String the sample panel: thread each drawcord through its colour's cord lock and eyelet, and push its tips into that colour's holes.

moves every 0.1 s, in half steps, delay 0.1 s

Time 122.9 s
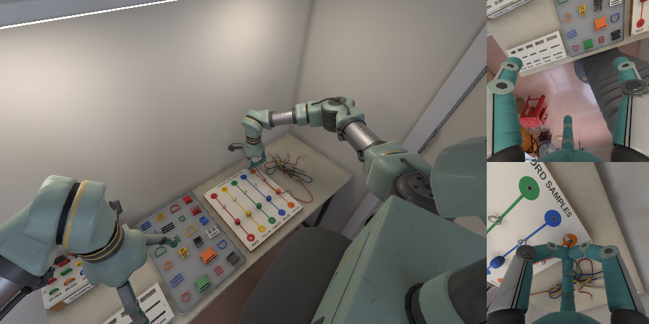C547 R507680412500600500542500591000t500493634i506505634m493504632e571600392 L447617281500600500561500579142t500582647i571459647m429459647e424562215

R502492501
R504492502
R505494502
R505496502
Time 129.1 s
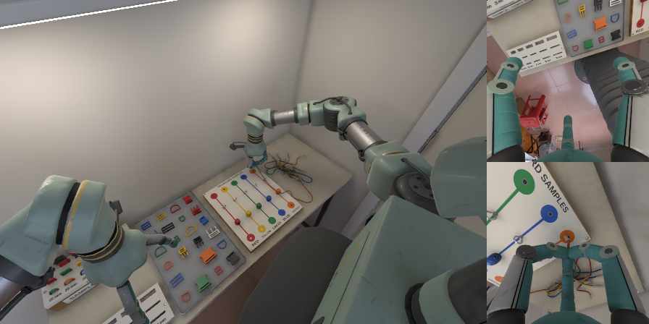C547 R508680413500600500542500591000t500493634i506505634m493504632e573599392 L447617281500600500561500579142t500582647i571459647m429459647e424562215

hold
hold
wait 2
R502498501
R503498503
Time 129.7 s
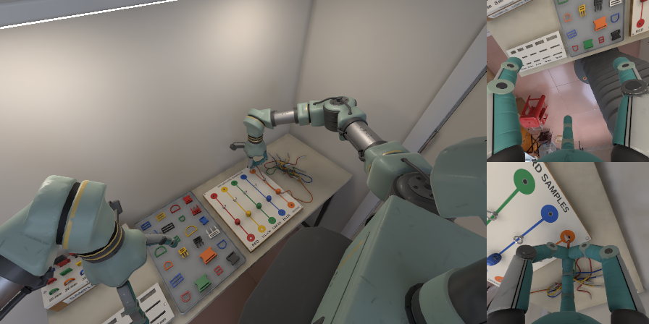C547 R508680413500600500542500591000t500493634i506505634m493504632e573599392 L447617281500600500561500579142t500582647i571459647m429459647e424562215

R505500504
R505500504
R506500505
R506500507
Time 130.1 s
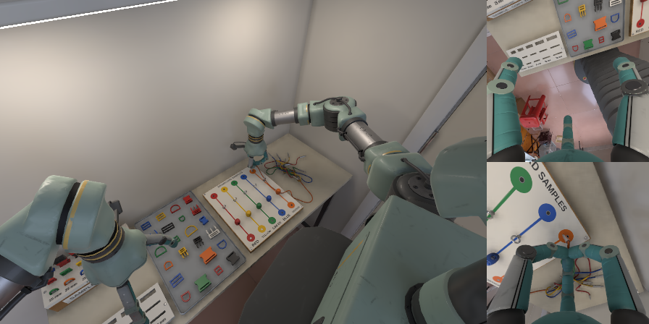C547 R509681414500600500542500591000t500493634i506505634m493504632e573600392 L447617281500600500561500579142t500582647i571459647m429459647e424562215

R506500505
R505500504
R505500504
R505498504
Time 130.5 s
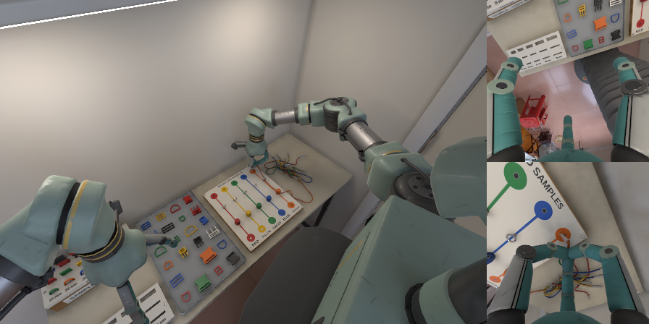C547 R510681415500600500542500591000t500493634i506505634m493504632e573600392 L447617281500600500561500579142t500582647i571459647m429459647e424562215

hold
hold
hold
hold
